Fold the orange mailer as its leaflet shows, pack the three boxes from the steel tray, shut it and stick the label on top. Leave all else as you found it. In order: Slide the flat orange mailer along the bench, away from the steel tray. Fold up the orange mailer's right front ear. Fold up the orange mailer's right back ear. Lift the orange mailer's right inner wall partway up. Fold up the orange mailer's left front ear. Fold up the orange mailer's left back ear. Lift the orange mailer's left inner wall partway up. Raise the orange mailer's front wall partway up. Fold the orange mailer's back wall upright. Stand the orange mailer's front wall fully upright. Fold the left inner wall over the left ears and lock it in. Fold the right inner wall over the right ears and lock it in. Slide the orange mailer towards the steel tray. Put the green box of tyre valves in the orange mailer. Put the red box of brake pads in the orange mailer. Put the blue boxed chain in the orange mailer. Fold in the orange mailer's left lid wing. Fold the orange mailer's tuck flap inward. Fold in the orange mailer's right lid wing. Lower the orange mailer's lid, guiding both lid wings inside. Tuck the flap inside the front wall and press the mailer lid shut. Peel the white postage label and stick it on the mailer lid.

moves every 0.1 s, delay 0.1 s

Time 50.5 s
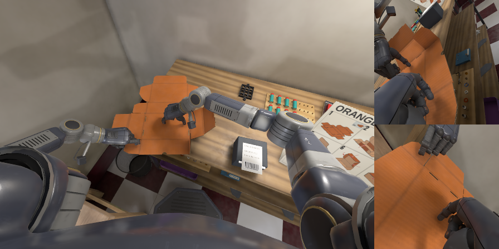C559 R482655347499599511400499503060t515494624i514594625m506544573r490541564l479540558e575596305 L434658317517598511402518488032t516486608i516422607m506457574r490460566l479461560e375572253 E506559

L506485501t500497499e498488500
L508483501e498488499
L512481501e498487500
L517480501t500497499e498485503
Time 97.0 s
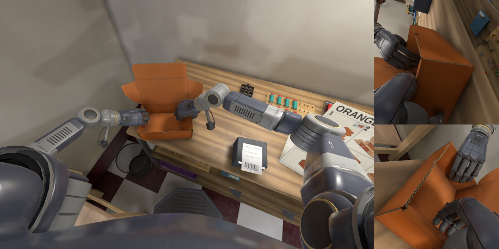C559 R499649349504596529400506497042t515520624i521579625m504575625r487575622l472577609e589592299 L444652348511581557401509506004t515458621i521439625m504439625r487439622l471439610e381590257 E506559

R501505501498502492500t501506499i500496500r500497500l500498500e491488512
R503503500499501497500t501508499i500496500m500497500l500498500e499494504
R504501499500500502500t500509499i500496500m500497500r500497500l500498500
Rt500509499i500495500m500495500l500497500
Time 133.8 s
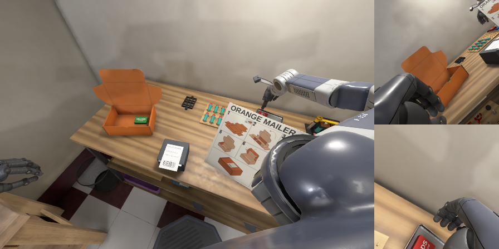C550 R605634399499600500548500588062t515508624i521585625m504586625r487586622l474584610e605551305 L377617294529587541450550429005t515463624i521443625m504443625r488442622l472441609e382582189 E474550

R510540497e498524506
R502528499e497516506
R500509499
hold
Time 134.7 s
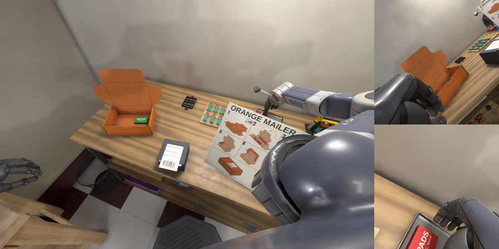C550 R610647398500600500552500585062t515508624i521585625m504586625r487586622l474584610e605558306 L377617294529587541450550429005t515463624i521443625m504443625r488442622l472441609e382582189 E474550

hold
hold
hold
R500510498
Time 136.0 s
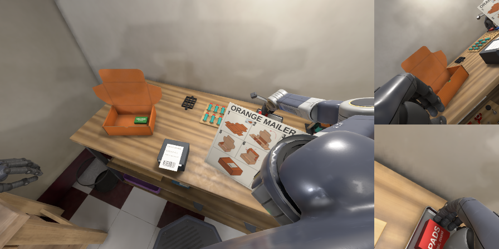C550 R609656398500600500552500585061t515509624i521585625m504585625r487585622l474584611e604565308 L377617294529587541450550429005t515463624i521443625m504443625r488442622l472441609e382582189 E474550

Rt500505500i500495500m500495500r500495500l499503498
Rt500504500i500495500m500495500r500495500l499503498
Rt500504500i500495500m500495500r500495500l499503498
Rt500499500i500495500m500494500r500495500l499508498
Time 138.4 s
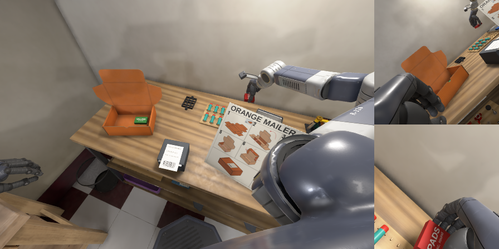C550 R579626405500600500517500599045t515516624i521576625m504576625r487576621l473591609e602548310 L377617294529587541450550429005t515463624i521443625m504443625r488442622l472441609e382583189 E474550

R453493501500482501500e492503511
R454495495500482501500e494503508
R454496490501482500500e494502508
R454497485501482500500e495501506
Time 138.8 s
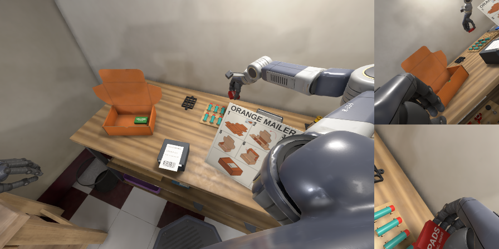C550 R558624406500600500488500599045t515516624i521576625m504576625r487576621l473591609e599549314 L377617294529587541450550429005t515463624i521443625m504443625r488442622l472441609e382582189 E474550

R454497481500482501500e496502505
R455498478500482501500e496502505
R455499477500482500500e494502507
R454499477500482500500e493505509
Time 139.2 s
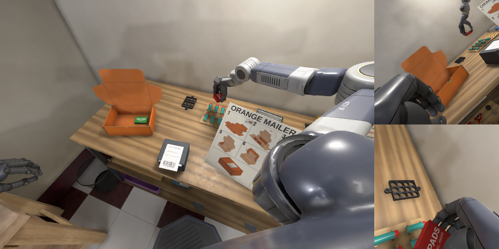C550 R538623398500600500462500592045t515516624i521576625m504576625r487576621l473591609e597549316 L377617294529587541450550429005t515463624i521443625m504443625r488442622l472441609e383582189 E474550

R454499477500482500500t498515498i499492499r501499500l500499500e491506511
R455499477500482500500e489505512
R455499477499482500500e487505513
R455499477499482501500l500499500e484506515
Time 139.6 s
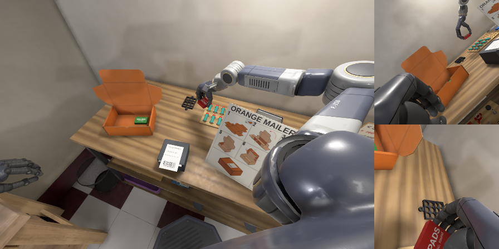C550 R517623388501600501438500578045t514516624i521576625m504576625r488576622l473589609e593551320 L377618294529587541450550429005t515463624i521443625m504443625r488442622l472441609e383583189 E474550

R455499477500482501500e482507516
R455499477500482500500e481508516
R454500479500482500500t501515498l500498500e475510519
R453501483500482501500e472510519
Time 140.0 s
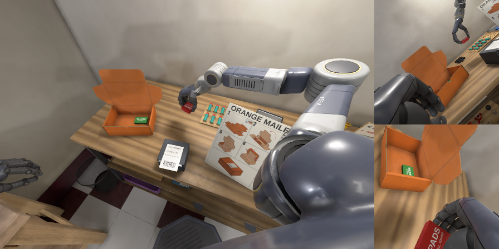C550 R497622378500600500418500558045t514516624i521576625m504576625r488577622l473588609e585553327 L377617294529587541450550429005t515463624i521443625m504443625r488442622l472441609e383582189 E474550

R453502486500483500500
R452504491500485500500
R450505495500486501500r500498500l500499500
R449508499500487501500e453515516
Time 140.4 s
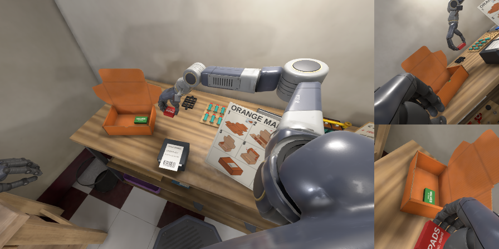C550 R476623372501600500406501535045t514516624i521576625m504576625r488577622l473586609e571558336 L377617294529587541450550429005t515463624i521443625m504443625r488442622l472441609e383582189 E474550

R448509502500488500500
R448509503501488500500l500499500
R448510503501487501500
R448509504501487501500
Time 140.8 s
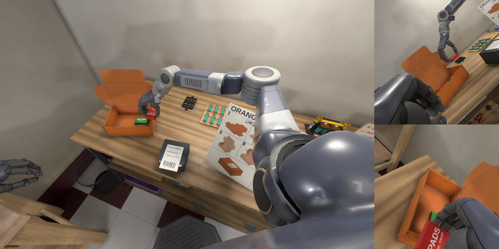C550 R453628373501600500401501516045t514516624i521576625m504576625r488576622l473585609e549566341 L377618293529587541450550429005t515463624i521443625m504443625r488442622l472441609e383583189 E474550

R453508503500488500500
R472505501500493500500t502515498l500499500
R492501500
hold
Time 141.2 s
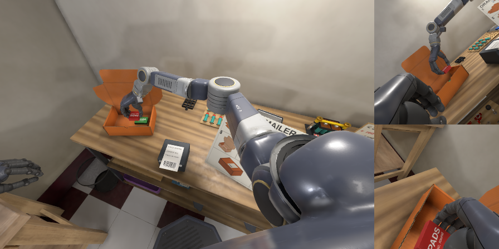C550 R433632374501600499400501499045t514516625i521576625m504576625r488576622l473584609e526572339 L377618293529586541450550429005t515463624i521443625m504443625r488442622l472441609e384583189 E474550

hold
hold
Rt500515497l500499500
hold
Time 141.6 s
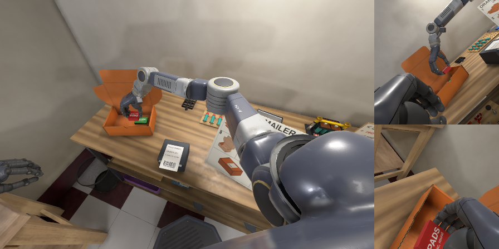C550 R433632374500600500400500499045t516516625i521576625m504576625r488576622l473584609e526572339 L377618293529587541450550429005t515463624i521443625m504443625r488442622l472441609e383583189 E474550

R502499500
Re500497500
hold
hold
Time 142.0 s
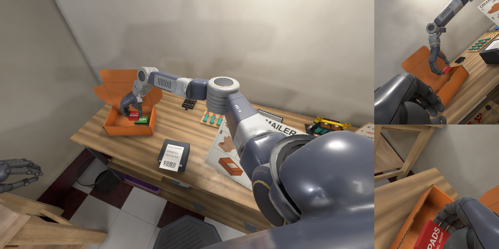C550 R433632374500600500400500499045t515517624i521576626m504576625r488576622l473583609e526571339 L377617293529586541450550429005t515463624i521443625m504443625r488442622l472441609e383583189 E474550

hold
R502516499
R502534499
R501539499
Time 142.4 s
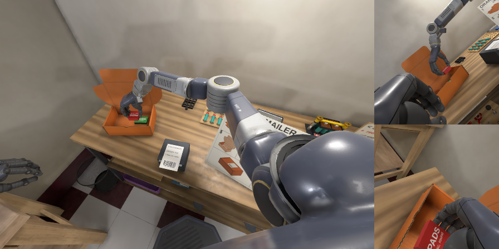C550 R433634375500600500400500499045t515517624i521576626m504576625r488576622l473583609e526572339 L377617293529586541450550429005t515463624i521443625m504443625r488442622l472441609e383582189 E474550

R501535499
R502530499e491514493
R502525499
R502518499
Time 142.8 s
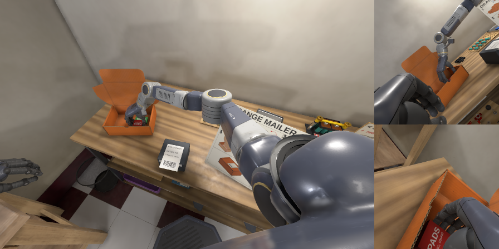C550 R434650374500600500400500499045t515517624i521576626m504576625r488576622l473583609e523581336 L377617293529586541450550429005t515463624i521443625m504443625r488442622l472441609e383582189 E474550

R501512499t499511498i500494499m501497499l500499500
R502505500t500504500i500498500m500499500r500499500
Rt500499500i500501500m500501500r500501500l500501500
Rt500498500i500502500m500502500r500502500l500503500
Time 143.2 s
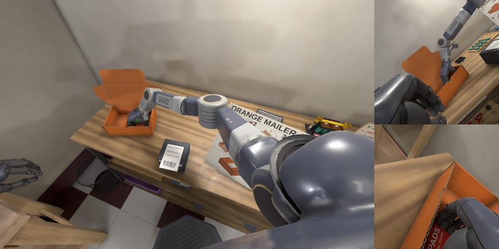C550 R434656374500600500400500499045t515516624i521576625m504577625r488576622l473582609e520584334 L377617293529586541450550429005t515463624i521443625m504443625r488442622l472441609e383582189 E474550

Rt500497500i500504500m500504500r500504500l500505500
Rt500496500i500504500m500504500r500505500l501502500
Rt500497500i500504500m500504500r500505500l500501500
Ri500502500m500502500l500499500
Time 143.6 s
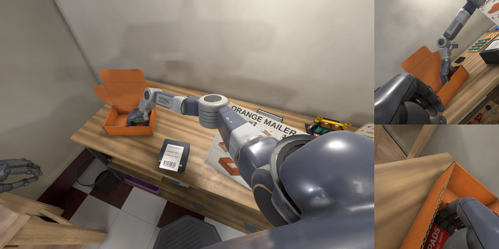C550 R434656374500600500400500499054t515512624i521581626m504581625r488581622l473586609e520584334 L377617293529586541450550429005t515463624i521443625m504443625r488442622l472441609e383582189 E474550

Rl499499500
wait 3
Rt500501500
R502499498
hold
R502499499
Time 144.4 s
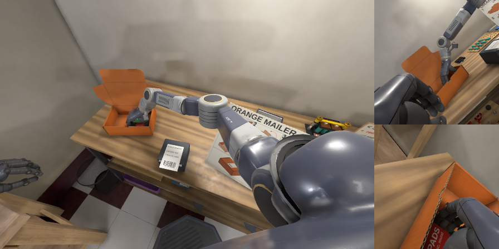C550 R434656374500600500400500499056t515511624i521582626m504582625r488583622l472585609e521584334 L377617293529586541450550429005t515463624i521443625m504443625r488442622l472441609e383582189 E474550

hold
hold
R501477499
R502454499
R505448499e515472511
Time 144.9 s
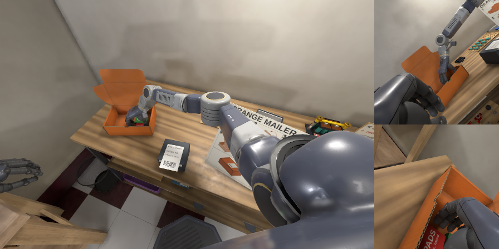C550 R434650374500600500400500500055t515512624i521582626m504582625r488583622l472585609e522583335 L377617293529586541450550429005t515463624i521443625m504443625r488442622l472441609e383583189 E474550

R509453498500501500500t500496500i500504500m500504500r500504500l500504500e518472509
R521463498500505500500t500487500i500512500m500513500r500512500l500510498e529477509
R534475497500509500500t500482500i500517500m500517500r500517500l500513496e543482507
R545484496500511500500t500486500l500510496e550485504
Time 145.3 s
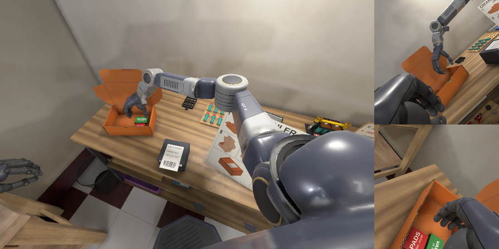C550 R440631374500600501400500505070t515505625i521590626m504590626r488590622l472592608e533571340 L377617293529586541450550429005t515463624i521443625m504443625r488442622l472441609e383583189 E474550

R551488495499511500500l500506497e553485499
R552489495499512500500e551484495
R551490495500512500500l500501500e549483491
R550491497500512500500l500499501e545486488
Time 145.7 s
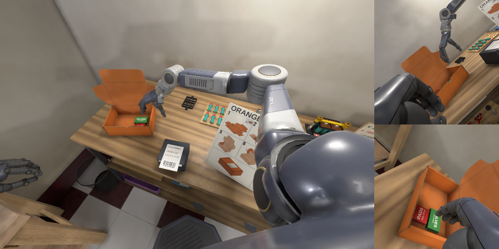C550 R461626372500600500403500523091t515494624i521600626m504599625r488600622l472600605e556563340 L377617293529586541450550429005t515463624i521443625m504443625r488442622l473441609e383582189 E474550

R549491500499512500500l500499501e541487485
R546493504499513500500l501500500e534487485
R544495507499515500500l500501500e531489484
R541496512500516500500e525487485
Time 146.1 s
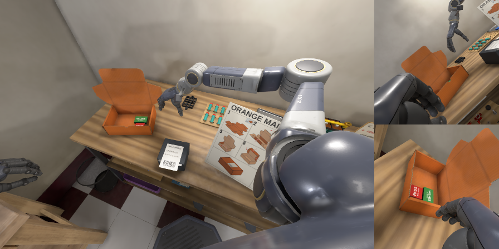C550 R482622373500600500409500542091t515494624i521600626m504599625r488600622l472599605e575557334 L377617294529586541450550429005t515463624i521443625m504443625r488442622l472441609e383583189 E474551

R539498515500517500500
R537499518500517499500
R535499520500517499500
R535499520500518500500e510490491
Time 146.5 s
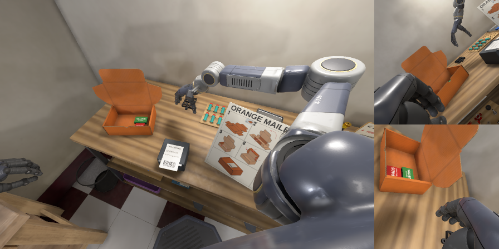C550 R499622381500600500423500564091t515494624i521600626m504599625r488600622l472598606e585552327 L377617294529586541450550429005t515463624i521443625m504443625r488442622l472441609e383582189 E474550

R536499520500518500500e508489492
R535499520500517500500e507493493
R534499520500517500500e506496494
R533500519500517500500e503494496
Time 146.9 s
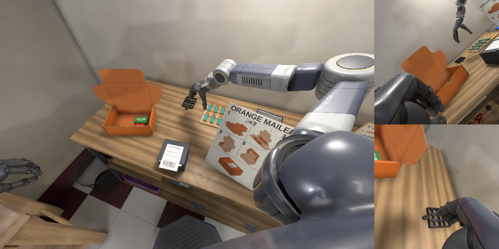C550 R514622390500600500443500582091t515494624i521600626m504599625r488600622l472598606e589548323 L377617294529587541450550429005t515463624i521443625m504443625r488442622l472441609e383582189 E474550

R531500517501517500500e502494497
R528499514501518499500
R526499512500518499500
R522499510500517500500
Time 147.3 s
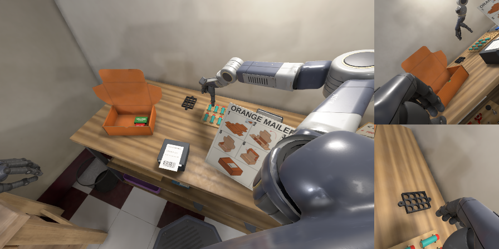C550 R527622397500600500467500594091t515494624i521600626m504599625r488600622l472598606e591546321 L377617294529587541450550429005t515463624i521443625m504443625r488442622l472441609e382582189 E474550

R520500507500517500500
R517500505500517500500
R514500504500518500500e499507503
R513501504500518500500
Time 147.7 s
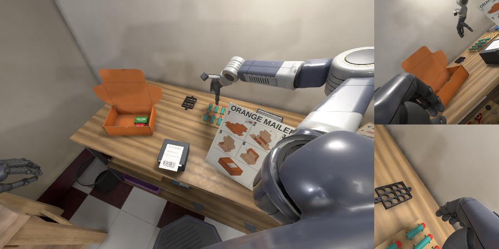C550 R535622401500600500493500600091t515494624i521600626m504599625r488600622l472598606e591544321 L377617294529587541450550429005t515463624i521443625m504443625r488442622l472441609e383582189 E474550

R514501503500517500500
R514500502500517499500
R513500502500518499500
R513501503501517500500
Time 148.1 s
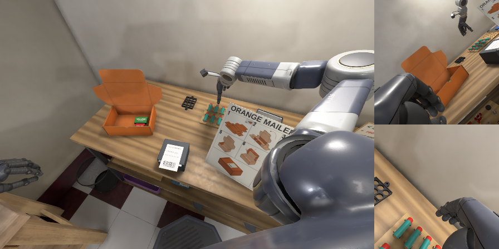C550 R541623403500600500520500598091t515494624i521600626m504599625r488600622l472598606e590547323 L377617294529587541450550429005t515463624i521443625m504443625r488442622l472441609e383583189 E474550

R514501503500517500500e492499506
R514500503500518500500e491499507
R512500503500516500500e491500507
R508500501500510500500
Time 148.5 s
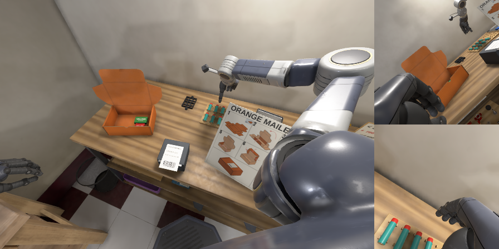C550 R547623405500600500545500589091t515494624i521600626m504599625r488600622l472598606e587546325 L377617294529587541450550429005t515463624i521443625m504443625r488442622l472441609e383583189 E474550

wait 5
R500500499
hold
R500500499
hold
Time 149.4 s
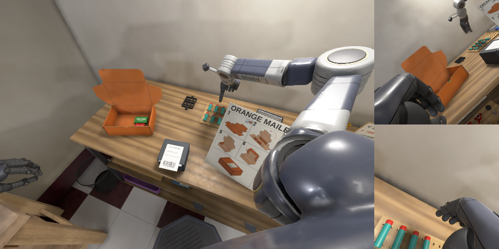C550 R548623405500600500550500586091t515494624i521600626m504599625r488600622l472598606e586546326 L377617294529587541450550429005t515463624i521443625m504443625r488442622l472441609e383582189 E474550

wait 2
Re503510500
Re505518500
Re504518500
hold
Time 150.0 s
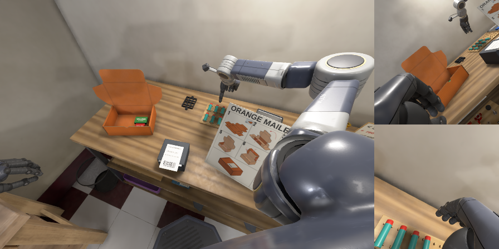C550 R548623405500600500550500586091t515494624i521600626m504599625r488600622l472598606e587550326 L377617294529587541450550429005t515463624i521443625m504443625r488442622l472441609e383583189 E474550

hold
hold
hold
B496496500
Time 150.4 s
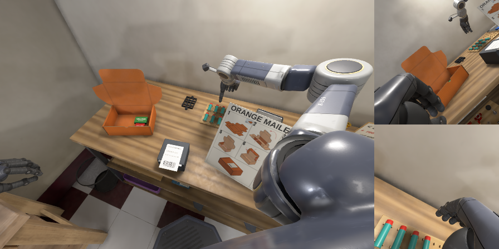C550 R548623405500600500550500586091t515494624i521600626m504599625r488600622l472598606e588552325 L377617294529587541450550429005t515463624i521443625m504443625r488442622l472441609e383582189 E474550

B488489499
B478480499
B470471498
R506499498 B463464498
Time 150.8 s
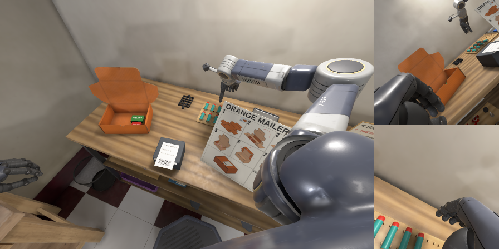C551 R549623404501600500550500586091t515494624i521600626m504599625r488600622l472598606e588552325 L378618293530586541450550429005t515463624i521443625m504443625r488442622l472441609e383582189 E474550

B458460497
B456458497
B456459497
B459461498
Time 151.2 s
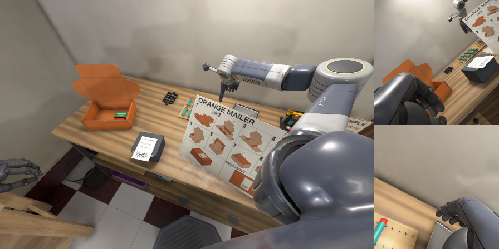C550 R548623405500600500550500586091t515494624i521600626m504599625r488600622l472598606e584552327 L377617293529587541450550429005t515463624i521443625m504443625r488442622l472441609e379582190 E474550

B463465498
B470471498
B478479499
B487488499
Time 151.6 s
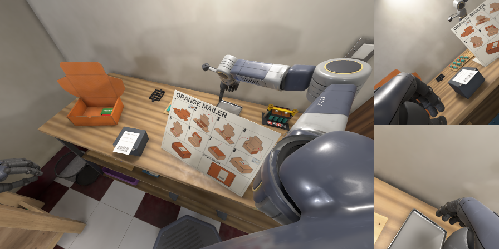C550 R547623405500600500550500586091t515494624i521600626m504599625r488600622l472598606e584552327 L376617294529587541450550429005t515463624i521443625m504443625r488442622l472441609e379583190 E474550

hold
hold
hold
hold
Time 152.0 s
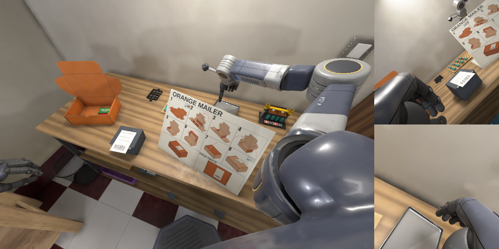C550 R548623405500600500550500586091t515494624i521600626m504599625r488600622l472598606e588552326 L377617294529587541450550429005t515463624i521443625m504443625r488442622l472441609e383582189 E474550

hold
hold
hold
hold
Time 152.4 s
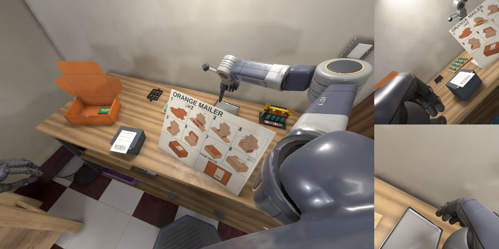C550 R548623405500600500550500586091t515494624i521600626m504599625r488600622l472598606e587552325 L377617293529587541450550429005t515463624i521443625m504443625r488442622l472441609e382582189 E474550

hold
hold
R497519492
R494539485
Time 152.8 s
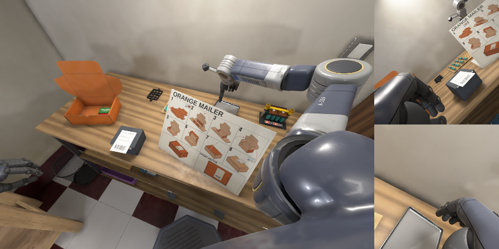C550 R548624405500600500550500586091t515494624i521600626m504599625r488600622l472598606e588552325 L377617294529587541450550429005t515463624i521443625m504443625r488442622l472441609e383582189 E474550

R494546484e498522503
R494542487e495519504 Le499500502
R495534491500501500500
R498527494
